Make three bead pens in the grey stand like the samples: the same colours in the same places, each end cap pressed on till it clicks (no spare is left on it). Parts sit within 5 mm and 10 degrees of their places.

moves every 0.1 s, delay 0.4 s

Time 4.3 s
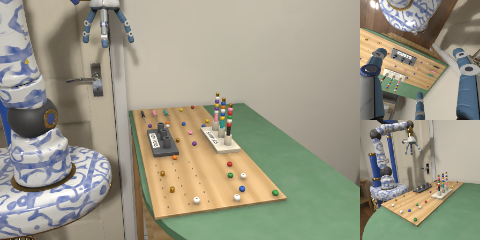C522 R443527478500600500486500599142t500418647i571541647m429541647e408482407

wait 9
R501501500500499500500
R507505499500495500500t500506500i495497500m505497500
R515509497500491500500t500512500i490494500m510494500
R522513496500487500500t500511500i490494500m510494500
R526516494500484500500t500509499i491495499m509495499
R528518493500482500500t500506500i491495500m509495500
R529518491500482499500t500505500i490495500m510495500
R529518490500483499500t500506500i490494500m510494500
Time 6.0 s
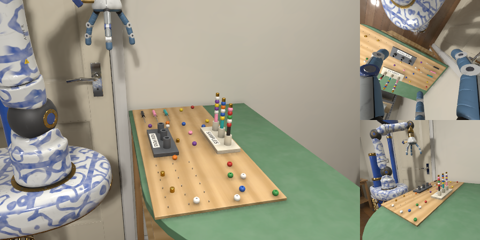C522 R447529477499600500477499597130t500427647i563537647m437537647e408482408

R528518488500483499500t500507500i490494500m510494500
R528518487500482500500t500508500i490494500m510494500
R528518486500482500500t500508500i490494500m510494500
R527518485499482499500t500508500i490494496m510494496
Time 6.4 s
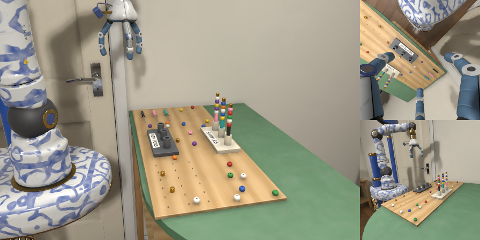C522 R459537474499600500453499588108t500435647i552530647m448530647e410482410

R527517483500482499500t500508500i490494492m510494492
R526517481500483499500t500509500i490494488m510494488
R526518480500483499500t500510498i490494489m510494489
R525518479500482499500t500512492i491495493m509495493
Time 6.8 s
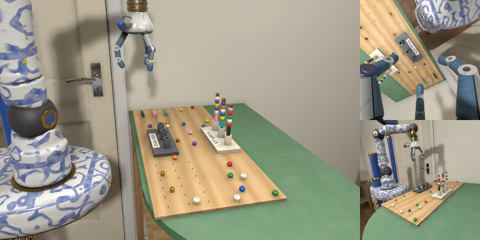C522 R471545469499600500432499573083t500445647i541524647m459524647e412482414

R524517479500483499500t500512489i491495497m509495497
R519514482499486500500t500512488i495497499m505497499
R513509487499490500500t500510493i495497500m505497500
R507504493500495499500t500508496
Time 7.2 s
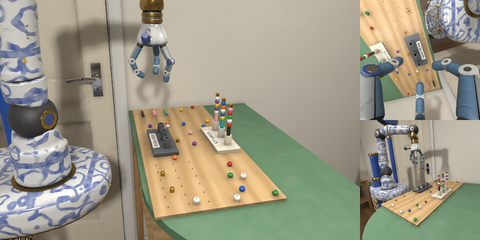C522 R481551462499600500418499557059t500454646i529517636m471517636e414482416

Rt500506499
Rt500505500
Rt500499501
Rt500503500
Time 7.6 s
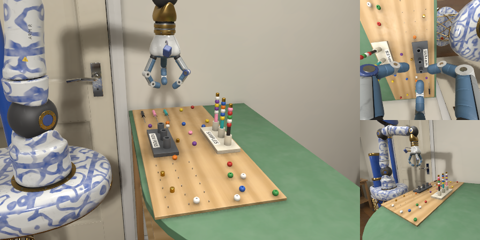C522 R489557455499600500408499538037t500469634i521512633m479512633e417482420

R500500500 B499505502
B498514504
B497525507
B497533510
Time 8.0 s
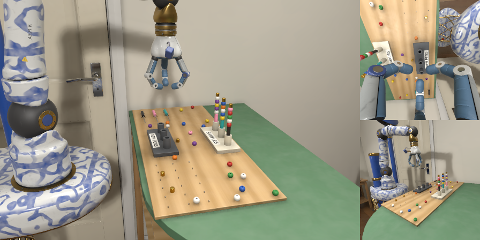C522 R490558454500600500407500537029t500475633i519511633m481511633e417482420

B496539513
B495543514
B495544514
B495542513
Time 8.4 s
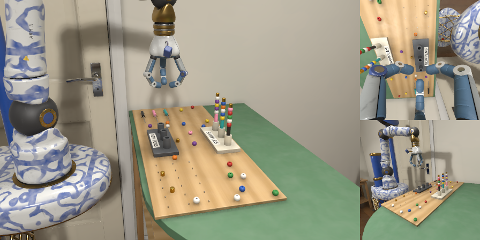C522 R488558460500600500407500536028t500478633i519511633m481511633e415482425

B496537511
B496530509
B497522507
B499512504
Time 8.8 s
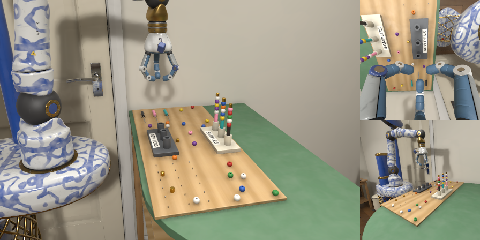C522 R480558484500600500405500532028t500478633i519511633m481511633e409482447

hold
hold
hold
hold
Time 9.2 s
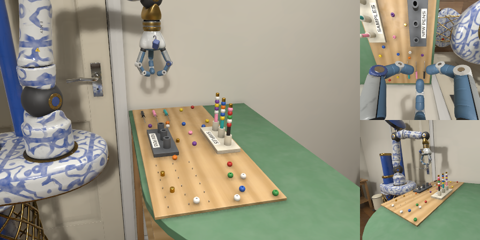C522 R476558496500600500405500530028t500478633i519511633m481511633e406482456

hold
hold
R497507505500497500500
R494516511500494500500
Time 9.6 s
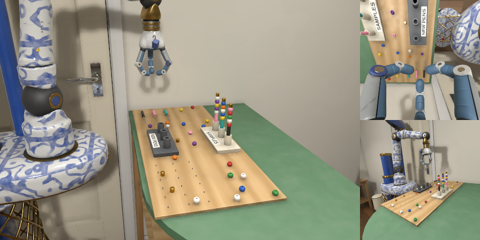C522 R476558497500600500405500530028t500478633i519511633m481511633e406482457

R491529518500490500500
R489540523500487500500
R488547525500486500500
R488549525500485500500
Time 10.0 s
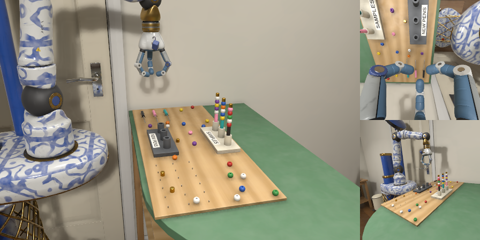C522 R475561499500600500403500526028t500478633i519511633m481511633e406482458

R488549525501485500500
R487548526501485500500
R487546526501485500500
R488543524500486500500
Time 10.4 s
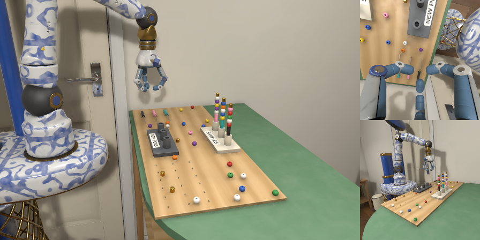C522 R470577508500600500400500509028t500478633i519511633m481511633e408483464

R491533519501489500500
R493522513501493500500e503507518
R496510507501496499500
hold
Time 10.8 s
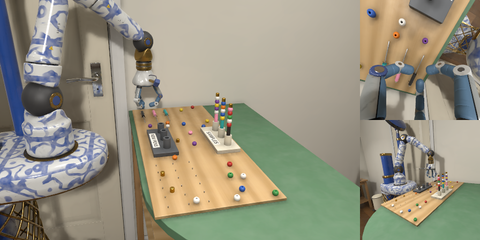C522 R464599520500600499401499485028t500478633i519511633m481511633e414487479

R500500500
hold
R500501500t500502500i497499500m503499500
R499508500t500505500i495497500m505497500
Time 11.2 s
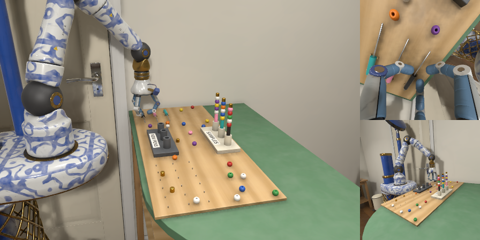C522 R462605524500600500402500478028t500478633i519511633m481511633e414489484

R499515500500499500500
R499515500t500504500i495497500m505497500
R499511499t500504500i495497500m505497500
Rt500504500i495497500m505497500
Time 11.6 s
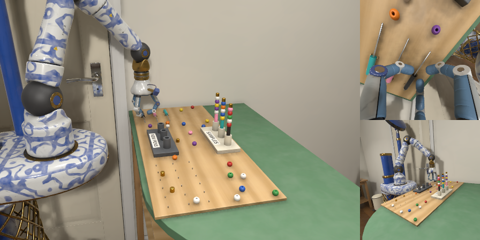C522 R462606523500600500402500478024t500480633i517510633m483510633e415490485

R500501500t500504500i495497500m505497500
Rt500504500i495497500m505497500
Rt500505500i495497500m505497500
Rt500502500i495497500m505497500
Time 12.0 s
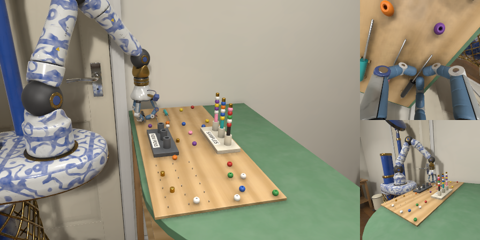C522 R462611523500600500403500477011t500485633i511507633m489507633e416491487

Rt500501499i498499498m502499498
Rt500503497i496498496m504498496
Ri496498495m504498495
Rt500504497i495497496m505497496
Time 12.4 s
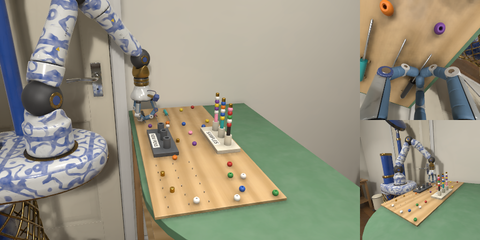C522 R462611523500600500403500477003t500489633i507504634m493504634e416491487

Rt500504498
hold
R500500500
R500494500
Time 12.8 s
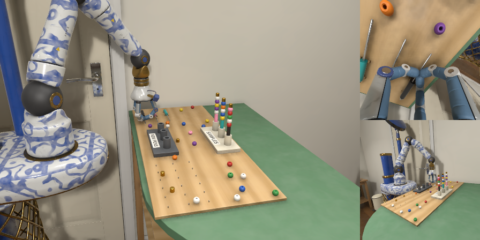C522 R462611523500600500403500477001t500489632i507503632m493504632e416491487

R500487499498500500500
R502480494493499498500
R505476488487499496500
R508475482483499495500
R510476478482499494500
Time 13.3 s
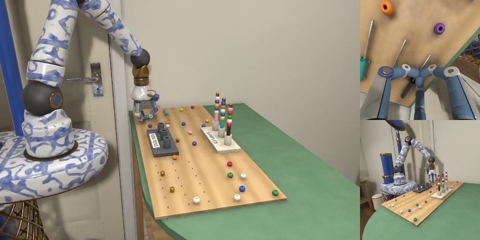C522 R462610523500600500403500477001t500490632i507503632m493504632e416491487

R510478476482499494500
R510480475482499494500
R511481474481499494500e494504510
R511481474481499494500
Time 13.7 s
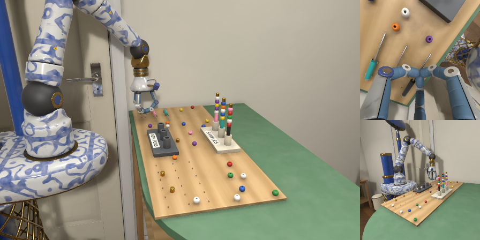C522 R464601519505599485403501476001t500490632i507503632m493504632e412489485

R510482474481499495500
R510483473481499495500
R511484473481499494500
R511485472482499494500
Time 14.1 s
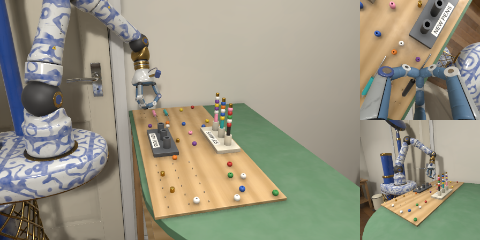C522 R469592507514591461404503474001t500490632i507503632m493504632e410490487

R511486472482499494500
R511486472481499494500e497507514
R511486472481499494500e497508515
R511487471482499494500e499508514
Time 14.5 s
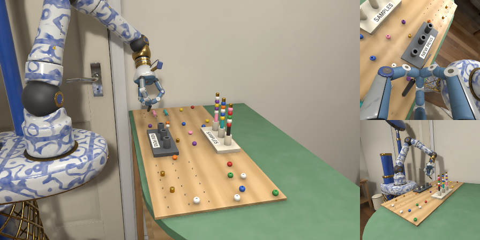C522 R474584494522574437404504471001t500490632i507503632m493504632e409491491

R511488471482499494500
R511489471482499494500
R511490470482499494500
R512491470482499495500
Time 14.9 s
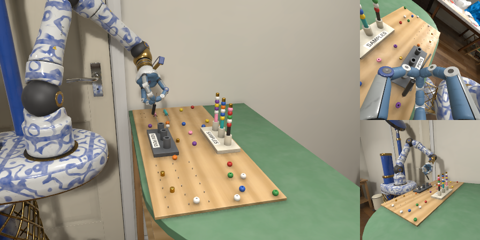C522 R478578483528556422405504469001t500490632i507503632m493504632e408493495

R512492469482499495500
R512494470482499495500e506520523
R510497474485499495500
R507499481489499496500
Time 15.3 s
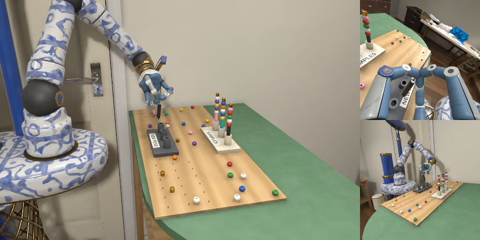C522 R484572469533529410406504467001t500490632i507503632m493504632e410499502

R504500489494499498500
R501500496
hold
hold
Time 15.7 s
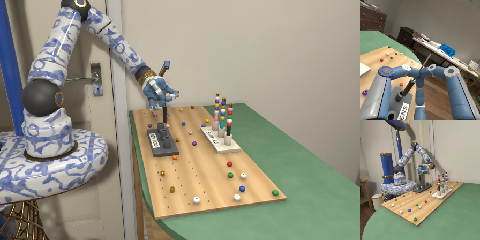C522 R489569457535505406406503465001t500490632i507503632m493504632e413507511

R500508499
R499516498
R499519498
R499518498
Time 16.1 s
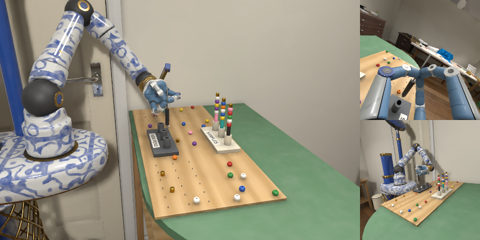C522 R489569455536501407407502465001t500490632i507503632m493504632e413507511

R499517499
R500515500
R500514500
R500514500
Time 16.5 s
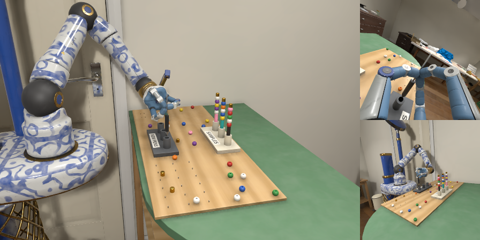C522 R489576454536501407407502464001t500490632i507503632m493504632e416512515

R500512501
R500510500e501510507
R500506500
hold
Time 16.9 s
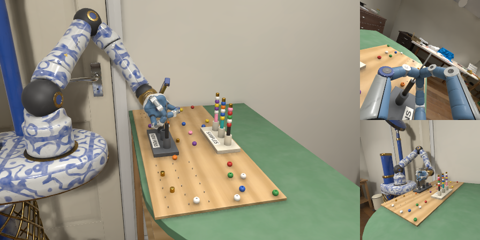C522 R489582454535501407407502465001t500490632i507503632m493504632e418516518

hold
hold
R500500500t500501498i496499497m504498497
Rt500496500i503502499m497502499
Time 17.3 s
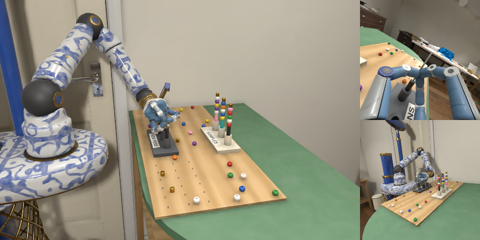C522 R489586455535501406406502465001t500490632i507503632m493504632e418520520

R500501500t500490501i510506500m490506500
Rt500488503i512508501m488507501
Rt500492501m490506501
R500499501
R497497508t500499499
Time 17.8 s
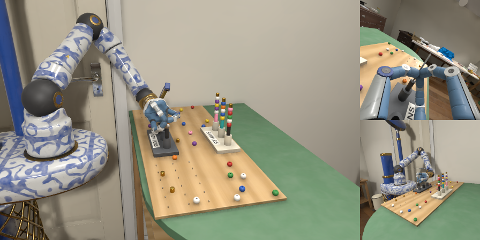C522 R489586455535502406406502465007t500486632i509505631m491505631e418520520

R494496517501500500500
R493497524506500502500
R494498527511501504500
R497499528515502505500
